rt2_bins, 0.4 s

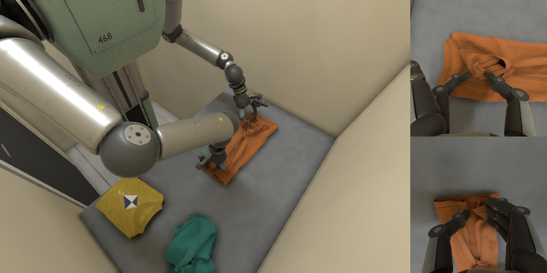R 383 56 46, -10 0 -99, -99 0 10, 29, tips 0 -24 145, 23 23 147, 0 23 146, -23 23 146. L 373 361 56, 56 0 -83, 0 -100 0, 30, tips 0 24 145, 23 -103 129, 0 -23 146, -23 -103 129. Base. Camera 613 -236 785, -39 42 -82, 75 66 -2

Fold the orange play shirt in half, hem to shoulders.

0 125 128 151 128 112 128 194 128 128 128 128 128 128 128 128 128 128 128 128 147 128 147 128 129 128 195 128 128 128 128 128 128 128 128 128 128 128 128 128 128 128
